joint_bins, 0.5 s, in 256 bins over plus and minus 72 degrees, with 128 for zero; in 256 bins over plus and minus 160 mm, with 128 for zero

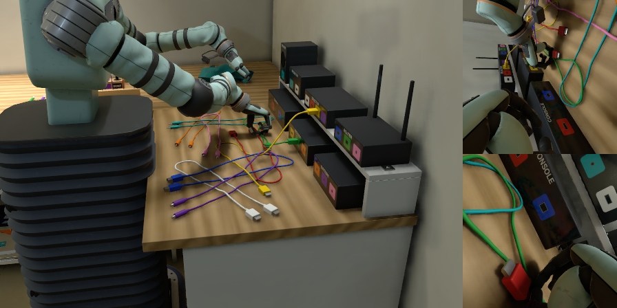R joints 60 -2 -69 63 32 -94 97, 509 90 2, 13 -23 -96, 98 14 10, 0, tips 14 30 90, 16 41 91, 6 36 59. L joints 15 57 -7 104 95 -61 -62, 508 330 120, 60 10 -79, -17 99 -1, 7, tips 14 -25 90, 15 -54 91, 5 -36 63. Torso joints 262. Base. Camera 233 -1137 531, 13 90 -43, 99 -15 -2

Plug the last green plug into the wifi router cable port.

128 130 133 136 131 119 127 1 128 128 128 128 128 128 128 128 124 128 128 128 128 128 128 128 24 128 128 128 128 128 128 128 128 128 128 128 128 128
